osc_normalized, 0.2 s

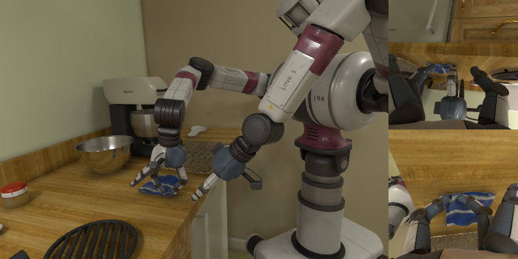R 624 -59 24, 5 -16 -99, 76 -64 14, 16, tips 0 -18 145, 23 101 130, 0 16 147, -23 103 129. L 549 31 51, 35 -57 -74, 82 57 -5, 69, tips 0 44 145, 23 -103 129, 0 -43 147, -23 -103 129. Camera 816 556 347, -41 -88 -22, -90 43 -5

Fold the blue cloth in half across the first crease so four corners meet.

[0.023, -0.021, 0.007, 0.000, 0.000, 0.000, 0.75, 0.000, 0.000, 0.000, 0.000, 0.000, 0.000, 0.000, 0.000, 0.000, 0.000, 0.000, 0.000, 0.000, 0.000, 0.000, 0.000, 0.000, 0.000, -0.11, 0.000, 0.000, 0.000, 0.000, 0.000, 0.000, 0.000, 0.000, 0.000, 0.000, 0.000, 0.000]
